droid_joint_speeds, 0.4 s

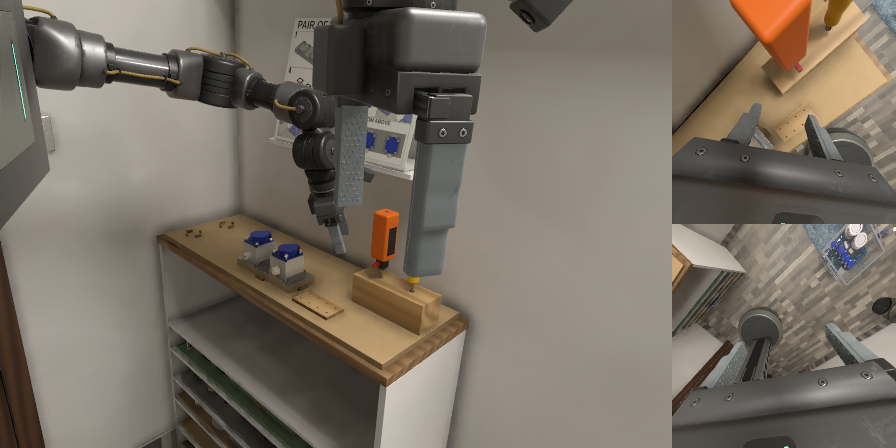R joints -28 136 36 114 -71 35 145, 441 -396 467, 0 0 -100, 0 -100 0, 110. L joints 81 26 -93 78 -73 -24 112, 651 229 178, 33 7 -94, -43 -87 -22, 62. Torso joints 917. Base. Camera 316 -661 570, 32 88 -35, 95 -32 5

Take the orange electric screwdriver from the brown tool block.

[0.00, 0.00, 0.00, 0.00, 0.00, 0.00, 0.00, 0.00, -0.08, -0.16, 0.13, -0.17, 0.11, -0.36, 1.08, 0.44, 0.000, 0.000, 0.000, 0.000]
